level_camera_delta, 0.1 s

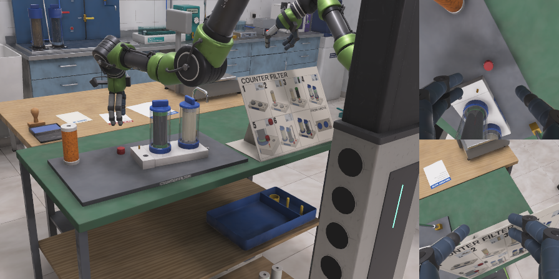R 256 238 1558, -19 82 54, 95 0 33, 55, tips 0 -37 145, 12 35 146, -12 35 146. L -275 457 1329, 3 100 2, 2 -2 100, 75, tips 0 47 145, 12 -45 147, -12 -45 146. Base. Camera 605, 2 37 93, 100 -4 0

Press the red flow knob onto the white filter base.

R500500500500500500501t500499500i500500500m500500500 L498556500499486497501t500500500i500500500m500500500 B500500500
